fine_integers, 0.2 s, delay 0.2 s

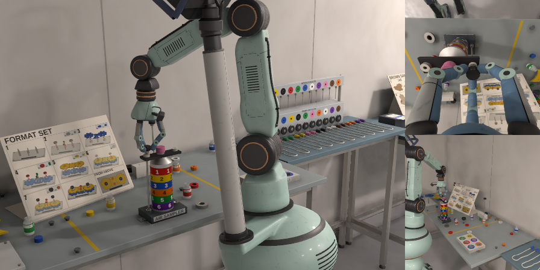R 312 124 1095, 1 4 -100, 70 71 4, 22, tips 0 -18 145, 16 10 145, -17 10 146. Base. Camera -763 1107 1539, 63 -73 -27, -76 -65 -2
31162,12412,109491,-11875,-28999,-675,2159,0,-1762,14522,1618,1007,14543,-1713,973,14552,0,0,0

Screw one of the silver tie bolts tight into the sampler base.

31060,12751,109378,-17354,-25999,-701,674,0,-619,14022,-152,239,13638,79,122,13555,8,-19,0
